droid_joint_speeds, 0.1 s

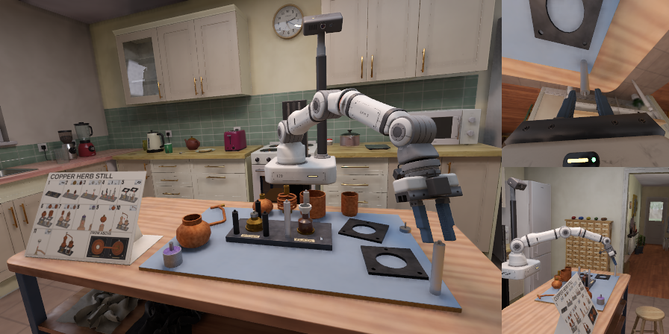R joints -29 68 40 -5 48 11, 802 401 138, 39 15 -91, -36 93 0, 36. Torso joints 583. Base. Camera 1360 196 402, -93 -30 -20, -29 95 -7

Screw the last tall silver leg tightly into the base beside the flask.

[0.00, 0.13, -0.09, 0.00, -0.05, 0.00, 0.68, 0.001, 0.000, 0.000, 0.00]
